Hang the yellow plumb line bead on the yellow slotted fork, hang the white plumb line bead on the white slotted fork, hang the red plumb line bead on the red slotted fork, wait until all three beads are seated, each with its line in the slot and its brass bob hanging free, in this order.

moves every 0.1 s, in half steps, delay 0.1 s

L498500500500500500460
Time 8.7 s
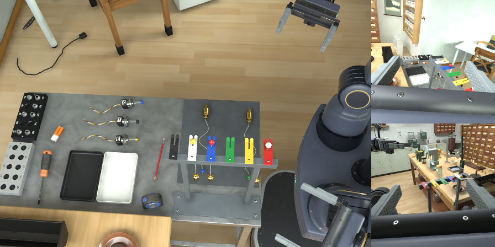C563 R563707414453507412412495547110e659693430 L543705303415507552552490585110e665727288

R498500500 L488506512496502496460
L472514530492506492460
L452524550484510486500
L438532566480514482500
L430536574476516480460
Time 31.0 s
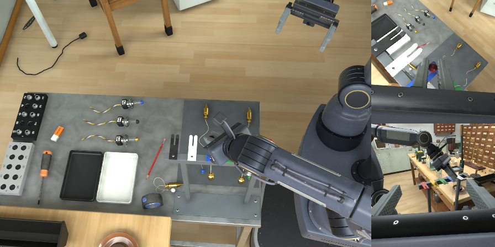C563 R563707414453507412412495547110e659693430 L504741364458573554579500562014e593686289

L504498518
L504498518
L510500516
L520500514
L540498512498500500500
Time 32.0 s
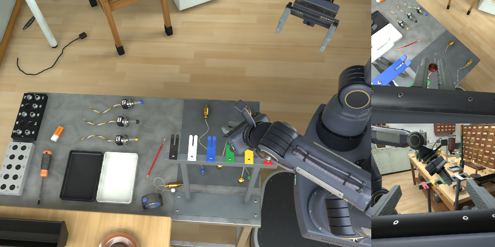C563 R563707414453507412412495547110e659693430 L518741369459574553579500562014e603686290

L570500494498500498500
L568498494498500498500
L564498494498500498500
L560498492498502496500e564518508
L544500488e556516512
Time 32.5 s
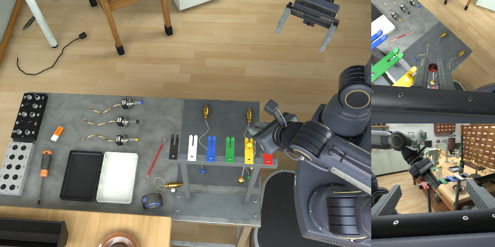C563 R563707414453507412412495547110e659693430 L537741368460576552579500562014e624691291

L526500486e542514510
L512500482
L502498480
L500498480
L498500482
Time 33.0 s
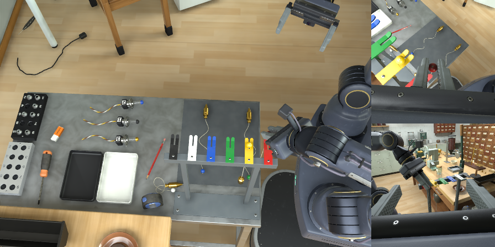C563 R563707414453507412412495547110e659693430 L542741364461576551579499561014e631694292

L498500482
L498500480498498500500
L498502480
L498504482
L500506486
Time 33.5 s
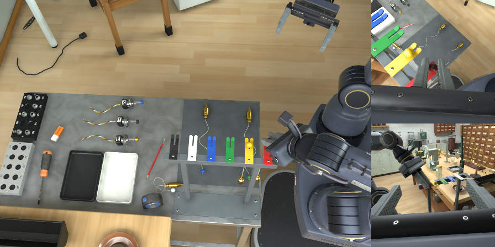C563 R563707414453507412412495547110e659693430 L542741359461577551579500562014e633695291

L500506490
L500504494
hold
hold
L500500500500500500520
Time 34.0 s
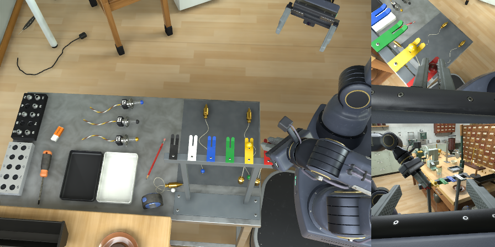C563 R563707414453507412412495547110e659693430 L542742358461577550579500562014e634695291

hold
hold
hold
hold
hold
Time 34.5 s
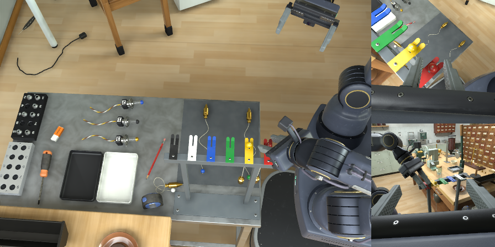C563 R563707414453507412412495547110e659693430 L542742358460577550579500562034e634695291

L502490494
L508478488
L512462484
L514450482500500500516
L514438482
